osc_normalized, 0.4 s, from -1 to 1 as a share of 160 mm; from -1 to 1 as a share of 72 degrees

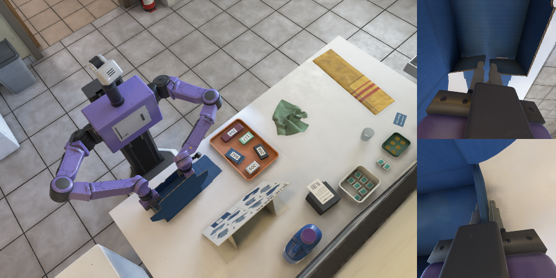R 505 -159 27, 50 1 -87, 6 -100 2, 15. L 479 67 76, 3 0 -100, -99 10 -3, 14. Base. Camera 1125 -175 1637, -42 26 -87, 63 77 -8

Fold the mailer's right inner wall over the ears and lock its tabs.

[-0.003, 0.005, 0.006, 0.006, -0.001, 0.003, 0.75, 0.000, 0.000, 0.000, 0.000, 0.000, 0.000, 0.68, 0.000, 0.000, 0.000]
